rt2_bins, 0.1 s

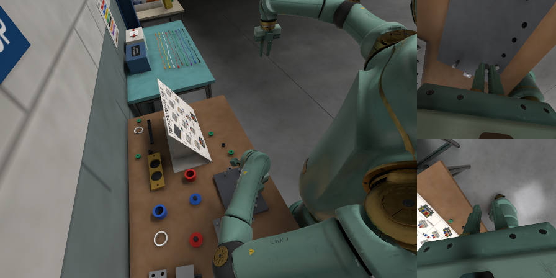R 442 -523 321, 0 0 -100, -87 -50 0, 23. L 291 87 75, 0 1 -100, -54 -84 -1, 9. Base. Camera 227 429 806, 35 -55 -76, -89 -44 -10

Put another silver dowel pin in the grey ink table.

0 128 128 128 128 128 128 201 127 117 124 128 128 128 255 128 128 128
